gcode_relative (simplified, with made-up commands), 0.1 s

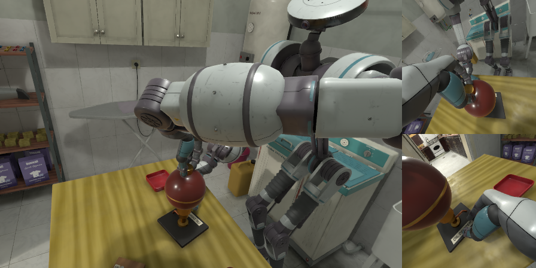R 580 131 35, 19 74 -65, 86 -45 -26, 12, tips 22 35 154, 23 80 155, 9 54 93. L 613 186 249, -1 2 -100, 67 74 1, 26, tips 22 -34 153, 31 -80 154, 5 -80 154. Camera 778 709 639, -31 -83 -45, -95 31 9

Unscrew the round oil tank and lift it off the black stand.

T1 G91 G1 X0.0 Y0.1 Z0.0 A0.0 B0.0 C0.0 S25.5
T2 G91 G1 X0.0 Y-0.4 Z0.0 A0.0 B-0.2 C10.6 S11.6
